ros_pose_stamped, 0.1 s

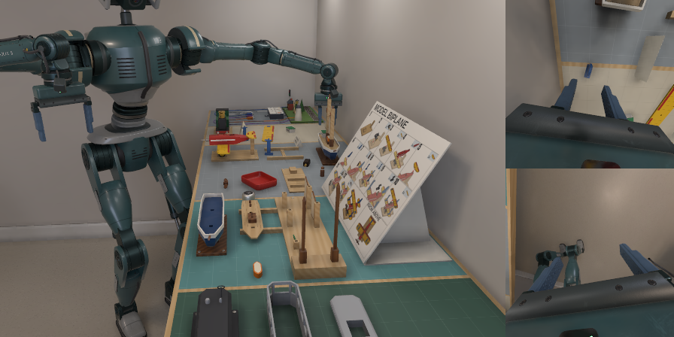R 371 -349 231, -2 0 -100, -1 -100 0, 106. L 363 680 78, 0 0 -100, -73 -68 0, 46. Base. Camera 1470 -646 500, -72 60 -34, 64 77 -2
right_pose: {position: {x: 0.3715, y: -0.3488, z: 0.2306}, orientation: {x: -1.000, y: 0.003, z: 0.010, w: 0.000}}
right_gripper: {position: 0.1058}
left_pose: {position: {x: 0.3634, y: 0.6797, z: 0.0776}, orientation: {x: 0.917, y: -0.400, z: -0.001, w: 0.002}}
left_gripper: {position: 0.0464}
base: {forward: 0.0000, left: 0.0000, turn_left: 0.000}

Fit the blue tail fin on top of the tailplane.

right_pose: {position: {x: 0.3714, y: -0.3488, z: 0.2305}, orientation: {x: -1.000, y: 0.003, z: 0.010, w: 0.000}}
left_pose: {position: {x: 0.3719, y: 0.6786, z: 0.0686}, orientation: {x: 0.911, y: -0.412, z: -0.001, w: 0.002}}
base: {forward: 0.0001, left: -0.0001, turn_left: 0.000}
